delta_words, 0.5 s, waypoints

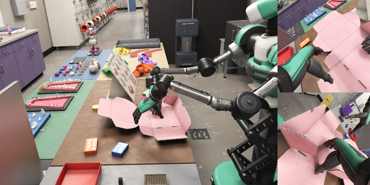R 69 661 1256, -15 99 -2, 10 -1 -100, 96, tips 15 -8 124, 21 106 124, 4 102 125, -13 102 122, -28 100 104. L 20 571 1000, 17 97 19, 98 -14 -16, 96, tips 15 12 123, 21 -106 124, 4 -107 125, -13 -107 122, -28 -104 102. Base. Camera 1476, -2 40 92, 100 5 0

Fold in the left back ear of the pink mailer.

R left 1 down 6 away 1 tipaway 0 close 3t500501500i500495501m500500500r500500500l500501499 L left 10 down 2 near 9 ccw 11 tipright 2t501499500i500500500r500500500l500500500 B500500500
